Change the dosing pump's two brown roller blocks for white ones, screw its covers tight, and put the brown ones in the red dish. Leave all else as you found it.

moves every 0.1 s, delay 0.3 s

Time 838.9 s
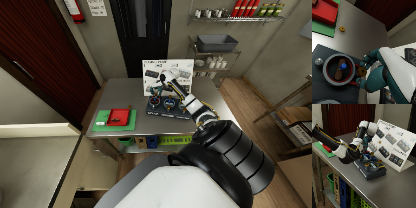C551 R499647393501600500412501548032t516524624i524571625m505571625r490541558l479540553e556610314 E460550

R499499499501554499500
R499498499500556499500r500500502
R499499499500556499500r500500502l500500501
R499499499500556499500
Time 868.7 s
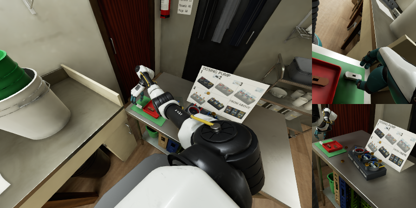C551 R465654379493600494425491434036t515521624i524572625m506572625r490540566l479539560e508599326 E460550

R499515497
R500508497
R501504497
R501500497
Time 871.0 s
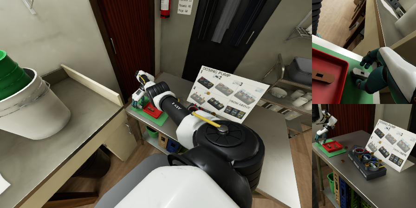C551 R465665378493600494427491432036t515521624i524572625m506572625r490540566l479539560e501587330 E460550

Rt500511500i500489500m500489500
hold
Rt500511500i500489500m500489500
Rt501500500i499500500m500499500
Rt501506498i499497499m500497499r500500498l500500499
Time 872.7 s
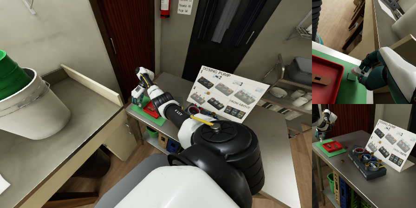C551 R465655378493600494427491432011t516534623i523560625m506560624r491540559l479539553e508599326 E460550

R500475499r499501499l500501499
R500480499
R500484498
R500487498t501516495r500502499l500501500
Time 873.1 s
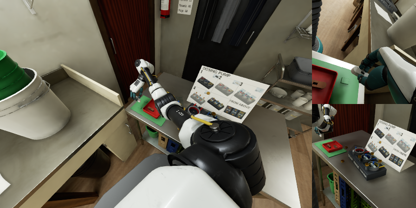C551 R465642378493600494427491432011t516534623i523560625m506560624r491540557l479540552e511600326 E460550

R500492498
hold
hold
hold
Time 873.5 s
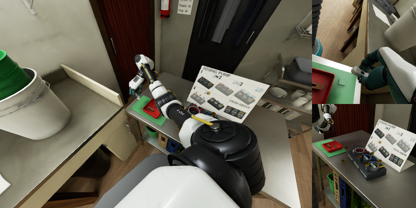C551 R465635378493600494427491432011t515534623i523560625m506560624r490541556l478541551e511599327 E460550

hold
hold
R500499499
hold
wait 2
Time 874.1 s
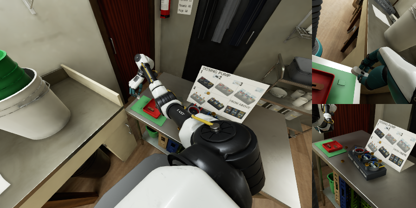C551 R465635378493600494427491432011t515534624i523560625m506560624r490543556l478542551e511599327 E460550

B500500498
Rt500517494 B501502490
B503504478
B505506464
B507507451
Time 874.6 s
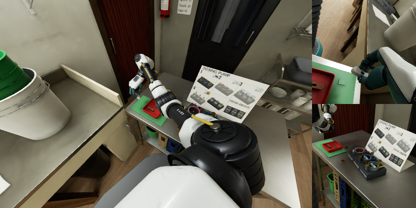C551 R465635378493600494427491432011t515534624i523560625m506560624r490543556l478542551e511599327 E460550

B508509441
B509511433
B510512427
B510512423
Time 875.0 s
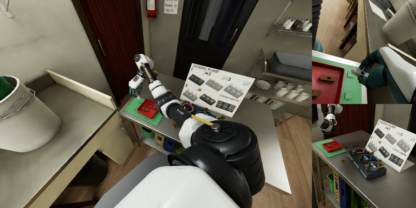C551 R465635378493600494427491432011t515534623i523560625m506560624r490543556l478542551e509599327 E460550

B511512421
B510511424
B510511429
B509510436
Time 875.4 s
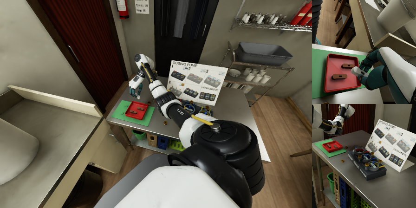C551 R465635378493600494427491432011t515534623i523560625m506560624r490543556l478542551e509599328 E460550

B507509445
R499498498 B506507456
B504505469
B502502483
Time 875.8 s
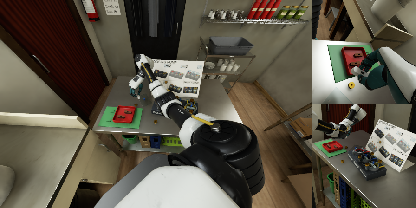C551 R465635378493600494427491432011t515534623i523560625m506560624r490543556l478542551e510599327 E460550

hold
hold
hold
hold
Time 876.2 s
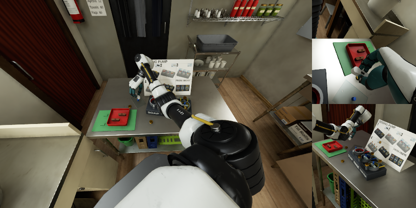C551 R465635378493600494427491432011t515534623i523560625m506560624r490543556l478542551e511599327 E460550

hold
R506499499500515500500
R514500500501531499500
R522502499500543499500
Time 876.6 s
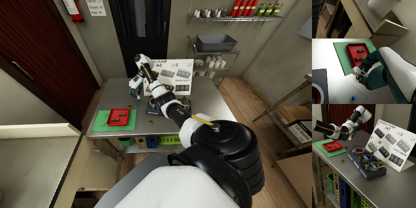C551 R465635378493600494427491432011t515534623i523560625m506560624r490543556l478542551e511599327 E460550

R522501498500547501500
R522501498500551501500
R521500498500552501500
R521501498500553501500
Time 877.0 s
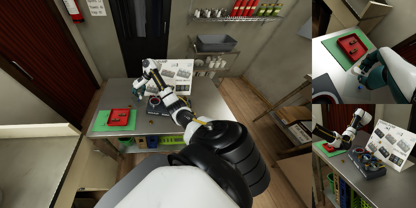C551 R471636379493600498405492471011t515534623i523560625m506560624r490543556l478542551e526608322 E460550

R521501499500553500500
R522501499500554500500
R521501500501554500500
R522502500500554500500
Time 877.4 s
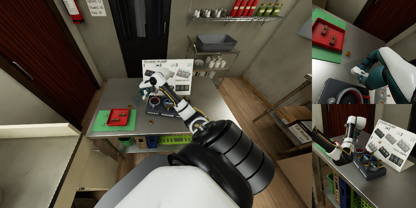C551 R480637379492600504410491543011t515534623i523560625m506560624r490543556l478542551e548617310 E460550

R521503501500553499500
R520508501500549499500
R517515500499543498500t502517494m500493497
R511520499499528498500
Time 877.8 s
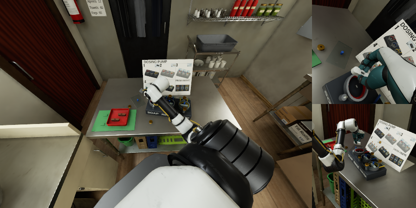C551 R489637380495600508465490593011t515534623i523560625m506560624r490543556l478542551e545627298 E460550

R504522499499513499500
R501519499500504499500
R500514499
hold
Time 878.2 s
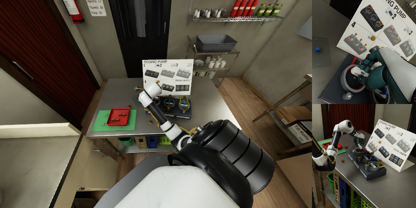C551 R496644380501600509514491599011t515534623i523560625m506560624r490543556l478542551e532632291 E460550

R499501498
hold
hold
R500499499
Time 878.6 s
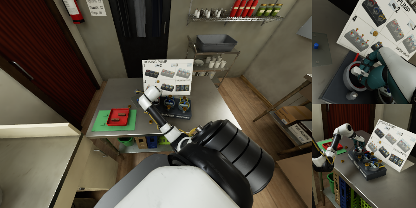C551 R496649380501600509516491598011t515534623i523560625m506560624r490543556l478542551e531633288 E460550

hold
R500499500
R500499500
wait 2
R500500499499501500500
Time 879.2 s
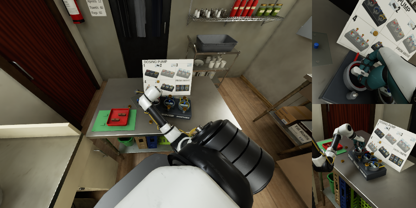C551 R496649380501600509516491598011t515534623i523560625m506560624r490543556l478542551e531633288 E460550

R501501499
R500502500
R500503499
R499502498
R499503497
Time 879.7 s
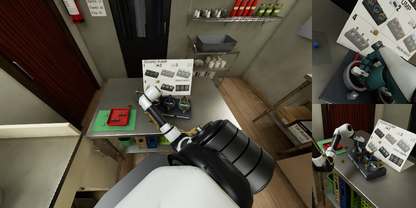C551 R496650380501600508517492598011t515534623i523560625m506560624r490543556l478542551e531632288 E460550

R499503499
R500503501
R500505500
hold
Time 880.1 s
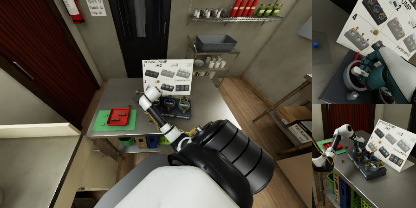C551 R496650381501600509517491598011t515534623i523560625m506560624r490543556l478542551e531633288 E460550

R499506498
hold
hold
R499502498
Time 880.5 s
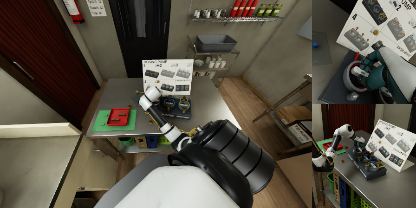C551 R496651381501600509517491598011t515534623i523560625m506560624r490543556l478542551e531632289 E460550

R499499498
R499497499
R499495499
hold
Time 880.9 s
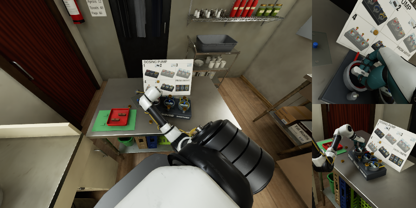C551 R496650381501600509517491598011t515534623i523560625m506560624r490543556l478542551e531632289 E460550

R500496498
hold
hold
R499498499
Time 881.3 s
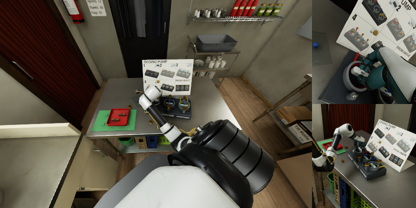C551 R496650380501600508517492598011t515534623i523560625m506560625r490543556l478542551e531632289 E460550

R498498498501501500500
R498499498
R499500498500501500500
R500502499
R499503499
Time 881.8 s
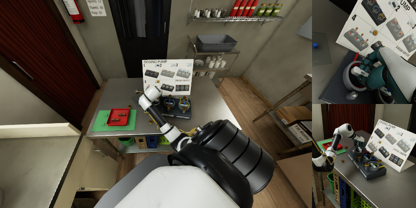C551 R496649380501600509517491598011t515534623i523560625m506560625r490543556l478542551e531632288 E460550

R499502498
R499501498
R500500500
R500500501
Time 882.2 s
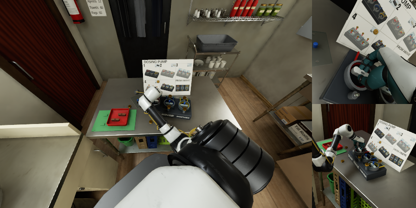C551 R496651380501600509518491598011t515534623i523560625m506560625r490543556l478542551e530633288 E460550

R500500500
R500501499
R500501498
hold
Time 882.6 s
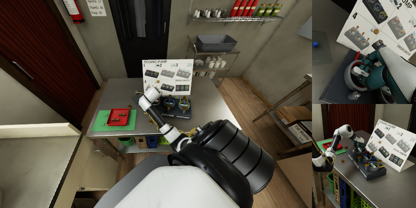C551 R496651380501600508518491598011t515534623i523560625m506560625r490543556l478542551e530633288 E460550

hold
R499498499
hold
hold
R499498499
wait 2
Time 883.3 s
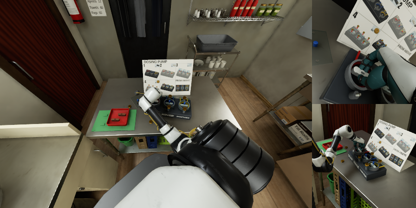C551 R496652380501600508518491598011t515534623i523560625m506560625r490543556l478542551e531633287 E460550

R499498499
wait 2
R499500499
R499503499
R500504499
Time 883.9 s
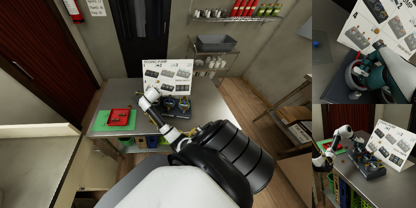C551 R496652380502600508518491598011t515534623i523560625m506560625r490543556l478542551e530633287 E460550

R500503499
hold
hold
hold
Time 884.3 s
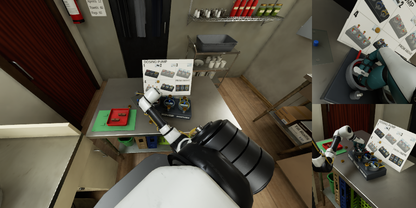C551 R496654380501600509518491598011t515534623i523560625m506560625r490543556l478542551e530633287 E460550

Rt501509498i500495499m500496499
Rt500499500i500499500m500499500
Rt500498500i500502500m500502500
R499497499t500497500i499504500m500504500
R499487499499500500500
R498474500498500500500i500502500m500502500
R490462504498498500500t500498500i501501500m500501500r500500503l501498502
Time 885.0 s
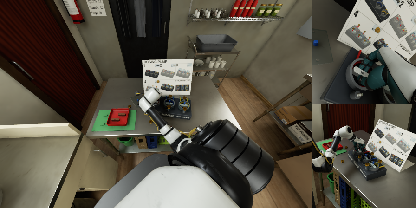C551 R496654380501600509518491598014t515532624i523561625m506561625r490543556l478542551e531633287 E460550

R480459509498496500500t500497500i501501500m500501500r500499504l500499503
R465471515498493500500i501502500m500502500r500498507l501498506
R454489520497491500500l500499505
R449504523497489500500r500500504l500500503
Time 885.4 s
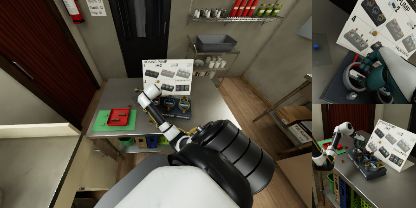C551 R494645381501600506517494598019t515531624i523564625m506565625r490543556l478542551e528631291 E460550

R451514523498489500500r500500502l500500502
R459525518499489500500r500500502
R467532514499490501500
R477531510499492501500l500500501
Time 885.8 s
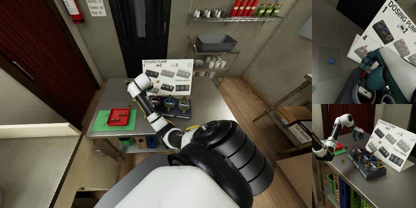C551 R478639389501600502505498600023t515528624i524566625m506566625r490541563l478540557e511625300 E460550

R483526507500494501500r500499501
R487519505501495501500
R491514502501497500500l501499501
R495506501
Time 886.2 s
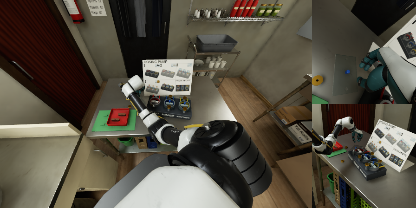C551 R464651395501600499491501600023t515528624i524566625m506566625r490541565l478540559e503620302 E460550

hold
R500498499
hold
hold
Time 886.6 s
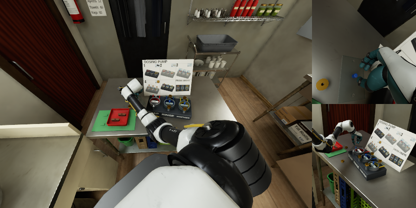C551 R459658397501600500486500599023t515528624i524566625m506566625r490540566l479539560e501619303 E460550

hold
R501508498
R502518498500500501500
R502521498
R501516498
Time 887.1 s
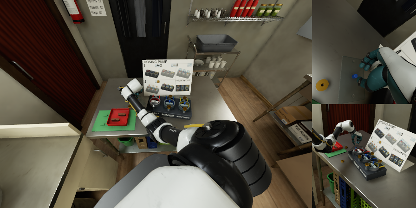C551 R459658397500600500487500599023t515528624i524566625m506566625r490540566l479539560e501619303 E460550

R500513498
R500510498
hold
hold
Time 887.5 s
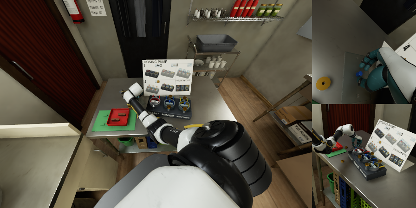C551 R460666397500600500487500599023t515528624i524566625m506566625r490540566l479539560e502620302 E460550

R500498499
hold
Rt500503500i500496500m500496500
hold
Ri500496500m500496500
Rt500502500i500496500m500496500
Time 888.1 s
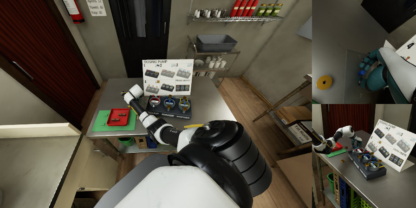C551 R460669397500600500486500599023t515528624i524566625m506566625r490540566l479539560e502620302 E460550

Rt500502500i500496500m500496500
Ri500496500m500496500
Rt500503500i500496500m500495500
Ri500496500m500496500
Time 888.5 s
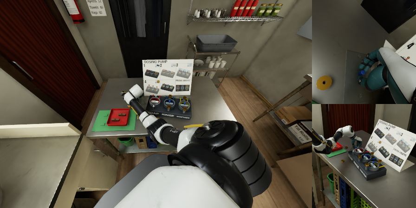C551 R460669397500600500487500599016t515531624i524561625m506562625r490540566l479539560e502620302 E460550

Rt500503500i500496500m500495500
Rt500498501i500495500m500495500
Rt501500500i500499500m500499500
Rt501505499i499498499m500499499r500500499l500500499
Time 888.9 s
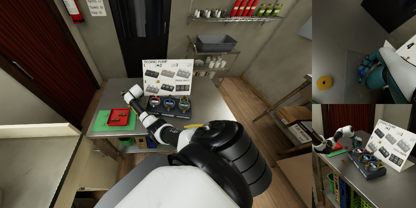C551 R460668397500600500487500599008t515533624i524557625m506556625r490540566l479539560e502620302 E460550

Rt501511497i499498499m500498498r500500497l500500497
Rt501513496i499496498l501500497
Rt501511497m500496498r500500497
R500493498t501511497i499494498m499494498r500500497l501501497
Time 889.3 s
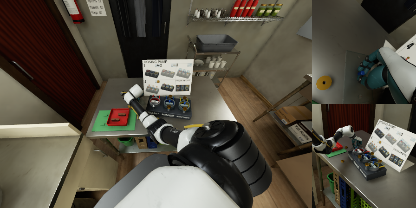C551 R460668397500600500487500599006t515533624i524555625m506554625r490540566l479539559e502620302 E460550

R500487498
R499482499r500500497
R499481499i498493498r500500497l500500498
R500482499
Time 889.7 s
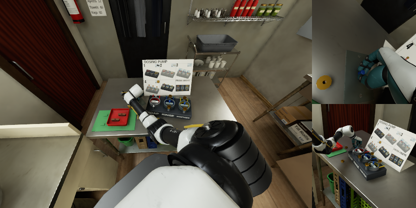C551 R460667397500600500487500599004t515535624i524555625m506554625r490540562l480539556e502620302 E460550

R500485499t500510497m500496498r500501497l500500498
R500491499
R500495499
Rr499501499l500501499
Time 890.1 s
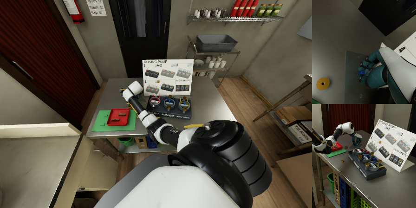C551 R460661397500600500487500599004t515535624i524555626m506553625r491540559l479540553e502620302 E460550

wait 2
Rr500502499l500501499
R502490497500503500500
R506476496500509500500
R512461493500515500500
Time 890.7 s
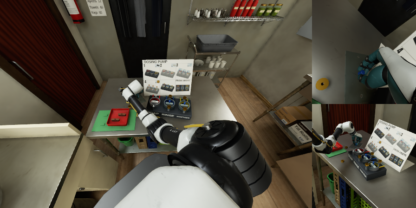C551 R460660397500600500487500599004t515535624i524555626m506553625r490541557l479541552e502620302 E460550

R517453491500520500500
R525457487500523500500
R536468482500525499500
R545482478499524499500
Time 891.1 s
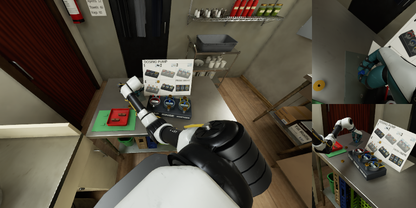C551 R464649395499600500501500600004t515535624i524555626m506553625r490543556l478542551e501620302 E460550

R550491477499523499500
R548496478500521499500
R541499480500518499500
R531500484499514500500
